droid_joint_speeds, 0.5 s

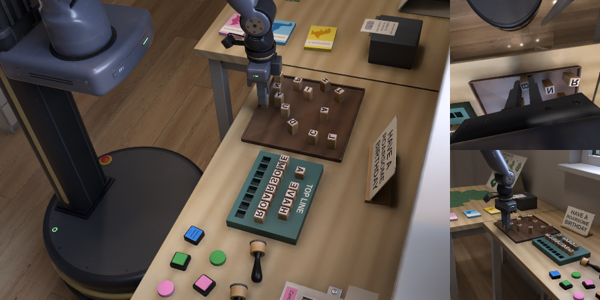R joints -9 57 92 0 30 1, 492 70 36, 1 0 -100, -14 99 0, 17. Torso joints 547. Base. Camera 850 -839 869, -33 62 -72, 92 37 -10

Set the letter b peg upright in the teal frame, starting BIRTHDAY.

[0.05, -0.22, 0.04, 0.00, 0.18, -0.13, 1.00, 0.000, 0.000, 0.000, 0.000]
